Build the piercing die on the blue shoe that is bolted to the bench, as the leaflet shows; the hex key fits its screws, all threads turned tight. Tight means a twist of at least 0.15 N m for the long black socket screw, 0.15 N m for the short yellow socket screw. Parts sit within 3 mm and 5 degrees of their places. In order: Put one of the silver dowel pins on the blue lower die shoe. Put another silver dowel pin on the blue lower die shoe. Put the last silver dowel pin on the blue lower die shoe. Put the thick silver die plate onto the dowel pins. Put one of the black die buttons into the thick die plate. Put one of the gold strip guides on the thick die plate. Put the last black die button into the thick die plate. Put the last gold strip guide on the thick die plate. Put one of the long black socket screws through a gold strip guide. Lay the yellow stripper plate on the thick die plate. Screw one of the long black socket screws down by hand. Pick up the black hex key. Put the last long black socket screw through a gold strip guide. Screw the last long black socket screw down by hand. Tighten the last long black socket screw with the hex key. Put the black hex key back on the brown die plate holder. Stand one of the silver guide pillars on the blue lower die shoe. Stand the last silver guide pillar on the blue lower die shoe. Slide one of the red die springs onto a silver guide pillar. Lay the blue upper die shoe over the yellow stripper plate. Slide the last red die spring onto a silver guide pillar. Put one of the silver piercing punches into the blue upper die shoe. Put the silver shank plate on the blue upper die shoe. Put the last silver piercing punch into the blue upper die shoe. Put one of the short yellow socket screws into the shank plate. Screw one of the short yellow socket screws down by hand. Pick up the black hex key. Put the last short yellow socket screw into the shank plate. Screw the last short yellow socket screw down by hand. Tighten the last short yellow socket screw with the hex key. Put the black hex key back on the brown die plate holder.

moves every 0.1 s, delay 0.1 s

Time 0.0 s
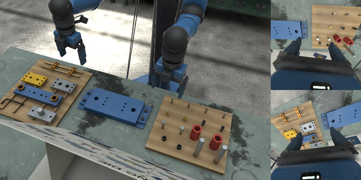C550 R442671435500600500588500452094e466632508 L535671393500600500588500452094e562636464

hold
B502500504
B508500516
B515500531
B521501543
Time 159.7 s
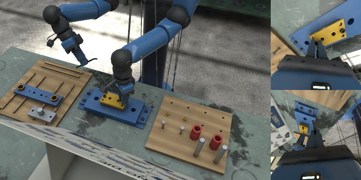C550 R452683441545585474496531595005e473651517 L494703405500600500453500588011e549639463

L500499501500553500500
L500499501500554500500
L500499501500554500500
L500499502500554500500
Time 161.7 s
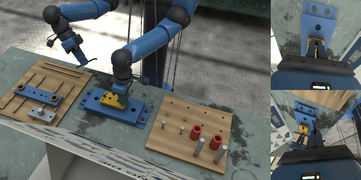C550 R452683441545585474496531595005e473651517 L494703405500600499455499411011e549639463

L500499501500553499500
L500499501500554500500
L500499501501554500500
L500499501501554500500
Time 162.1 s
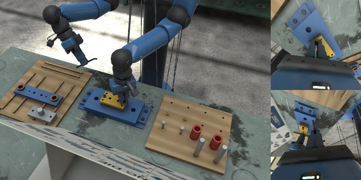C550 R452683441545585474496531595005e473651518 L494703405500600499404500473011e549639463

L500499501500554500500
L500500501500541500500
L500500501500519500500
L500500501500505500500
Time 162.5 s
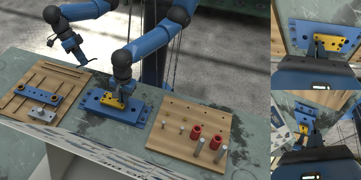C550 R452683441545585474496531595005e473651517 L494703405500600500412500548010e549639463

hold
hold
L500500501500500500510
hold
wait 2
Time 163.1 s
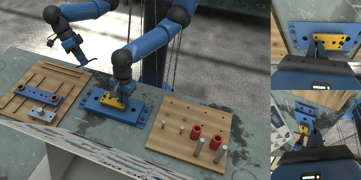C550 R452683441545585474496531595005e473651517 L494703405500600499413500550010e549639463

hold
hold
L500500500500487500500
L500499500500465500500
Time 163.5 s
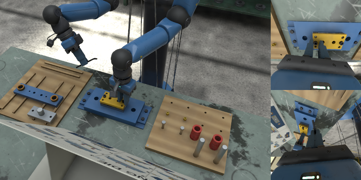C550 R451683441545585474496531595005e473651518 L494703405500600500412500547020e549639463

L500499500500451500500
L500500500500447500500
L500500500500446500500
L500499500500446500500
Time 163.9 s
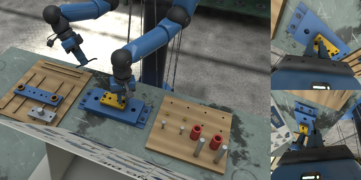C550 R452683441545585474496531595005e473651518 L494703405500600500403500476020e549639463

L500499500500446500500
L500500500500446501500
L500500500500446500500
L501500500500447500500
